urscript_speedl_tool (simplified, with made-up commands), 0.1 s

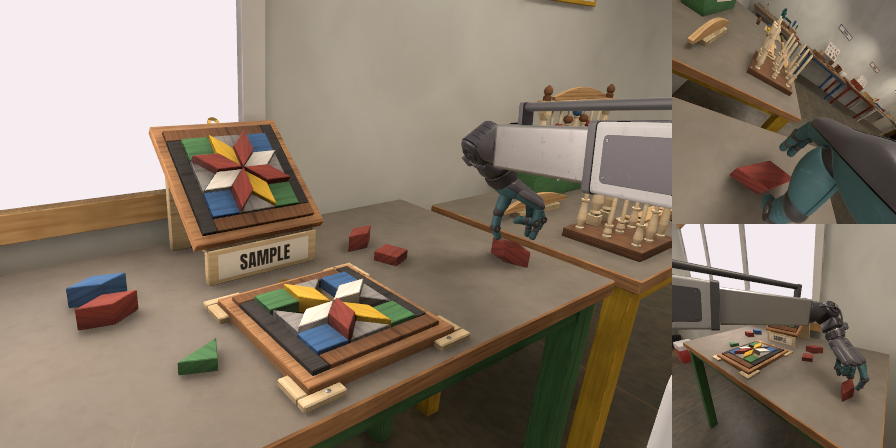R 407 376 1028, 0 100 0, 98 0 20, 62, tips 15 9 122, 23 86 123, 7 87 123, -8 32 78, -18 32 70. Base. Camera 1281, 2 34 94, 100 -5 0

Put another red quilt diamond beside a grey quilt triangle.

speedl(in_tool([-0.003, -0.001, 0.074, 0.00, 0.00, 0.00]), a=5)
rq_move(107)
set_thumb([0.000, 0.030, 0.000])
set_index([0.000, -0.051, 0.000])
set_middle([0.000, -0.035, 0.000])
set_ring([0.000, 0.000, 0.000])
set_little([0.000, 0.000, 0.000])
set_base([0.000, 0.000, 0.00])
